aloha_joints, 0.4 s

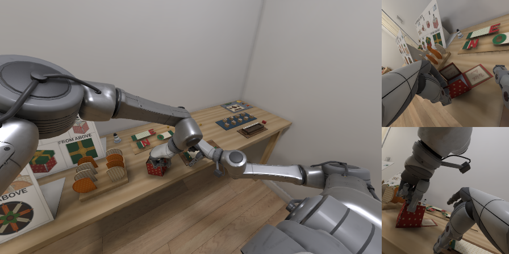R joints -1 70 -30 128 -49 -19 125, 517 -235 70, 56 52 -65, 72 8 69, 73, tips 9 -10 133, 16 112 134, 7 47 80, -11 44 71. L joints 117 4 -105 78 -82 91 -35, 509 -122 57, 3 4 -100, -56 -82 -5, 0, tips 19 -45 122, 19 -58 123, 7 -47 69, -11 -45 62. Torso joints 556. Base. Camera 131 -47 513, 72 -41 -56, -50 -87 0
[2.045, 0.076, -1.837, 1.353, -1.432, 1.594, -0.617, 0.00, 0.019, -0.045, 0.122, 0.019, -0.058, 0.123, 0.007, -0.047, 0.069, -0.011, -0.045, 0.062, -0.025, 1.226, -0.529, 2.236, -0.848, -0.330, 2.176, 0.71, 0.009, -0.010, 0.133, 0.016, 0.112, 0.134, 0.007, 0.047, 0.080, -0.011, 0.044, 0.071, 0.556, 0.000, 0.000, 0.000]

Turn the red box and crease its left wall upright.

[2.050, 0.081, -1.834, 1.355, -1.430, 1.597, -0.621, 0.00, 0.020, -0.055, 0.117, 0.021, -0.048, 0.118, 0.007, -0.048, 0.068, -0.011, -0.047, 0.060, -0.025, 1.226, -0.529, 2.237, -0.848, -0.330, 2.176, 0.71, 0.008, -0.009, 0.133, 0.016, 0.112, 0.134, 0.007, 0.047, 0.080, -0.011, 0.044, 0.071, 0.556, 0.000, 0.000, 0.000]
